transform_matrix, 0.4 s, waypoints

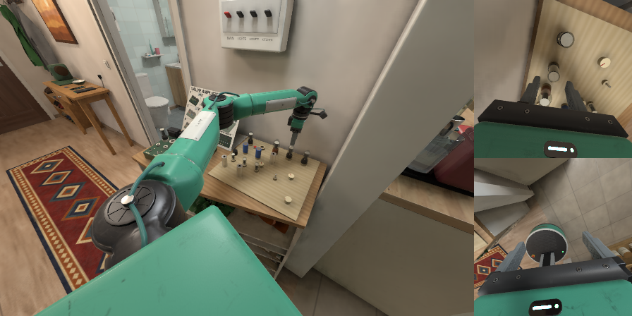R 551 -187 250, 0 0 -100, 0 -100 0, 110. L 734 412 129, 0 0 -100, -90 -43 0, 49. Base. Head 52 40. Camera 109 68 565, 47 60 -64, 79 -62 0
right matrix: 1.000 0.000 -0.002 0.551 0.000 -1.000 -0.001 -0.187 -0.002 0.001 -1.000 0.250; gripper: 0.110
left matrix: 0.427 -0.904 0.005 0.734 -0.904 -0.427 -0.004 0.412 0.005 -0.003 -1.000 0.129; gripper: 0.049
base: 0.000 0.000 0.000
head: 0.906 0.697

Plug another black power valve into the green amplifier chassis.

right matrix: 1.000 0.000 -0.002 0.551 0.000 -1.000 -0.002 -0.187 -0.002 0.002 -1.000 0.250
left matrix: 0.428 -0.904 0.005 0.734 -0.904 -0.428 -0.004 0.411 0.006 -0.003 -1.000 0.060
